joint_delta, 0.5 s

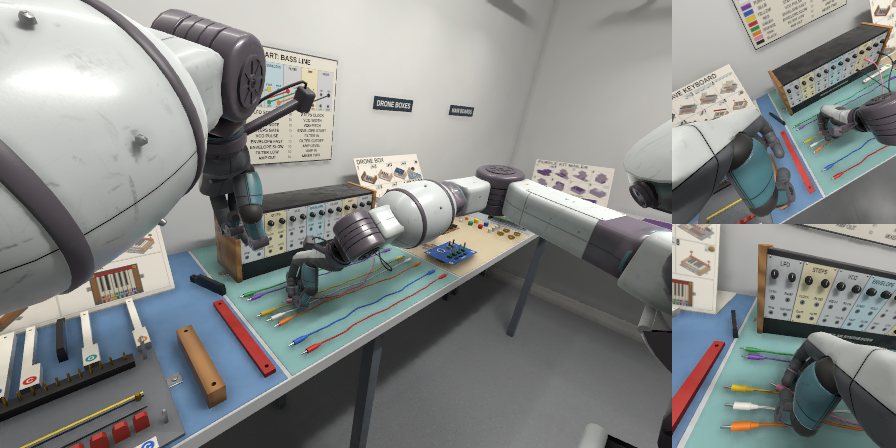R joints 132 27 -100 113 53 -74 117, 739 103 5, 5 34 -94, 96 -26 -4, 0, tips 24 44 134, 28 69 136, 9 54 93. L joints 146 69 -81 119 97 -88 54, 619 263 240, -22 -16 -96, -98 6 21, 8, tips 24 -38 133, 26 -79 135, 8 -54 93. Torso joints 281. Base. Camera 226 441 450, 70 -62 -36, -64 -76 7

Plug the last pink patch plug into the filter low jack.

Rt501508497i502492496m500499496 Lt500500500i500500500m500500500 B500500500
